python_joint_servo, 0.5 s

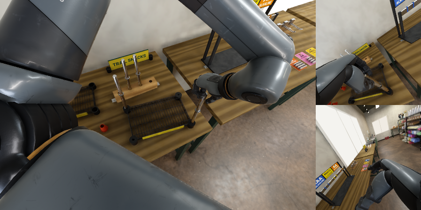R joints -9 41 47 131 -115 76 -114, 466 -345 410, 59 61 -53, 72 -70 0, 96, tips 17 -13 122, 29 106 123, 6 107 125, -18 107 121. L joints 118 35 -106 105 -87 89 -33, 438 22 239, 3 -1 -100, -50 -86 0, 14, tips 17 -32 123, 25 -62 124, 6 -63 124, -13 -40 66. Torso joints 752. Base. Camera 111 32 643, 47 25 -85, 47 -88 0
right.servo_j([-0.158, 0.719, 0.822, 2.294, -2.001, 1.323, -1.988])
right.gripper.move(0.096)
right.move_thumb(0.017, -0.013, 0.122)
right.move_index(0.029, 0.106, 0.123)
right.move_middle(0.006, 0.107, 0.125)
right.move_ring(-0.018, 0.107, 0.121)
left.servo_j([2.056, 0.603, -1.852, 1.832, -1.515, 1.561, -0.576])
left.gripper.move(0.014)
left.move_thumb(0.017, -0.032, 0.123)
left.move_index(0.025, -0.062, 0.124)
left.move_middle(0.006, -0.063, 0.124)
left.move_ring(-0.013, -0.040, 0.066)
torso.move(0.752)
base.move(0.000, 0.000, 0.000)

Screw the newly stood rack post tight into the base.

right.servo_j([-0.158, 0.719, 0.822, 2.292, -2.000, 1.322, -1.989])
left.servo_j([2.045, 0.576, -1.857, 1.771, -1.449, 1.600, -0.500])
left.gripper.move(0.008)
left.move_thumb(0.017, -0.033, 0.124)
left.move_index(0.025, -0.054, 0.125)
left.move_middle(0.006, -0.063, 0.125)
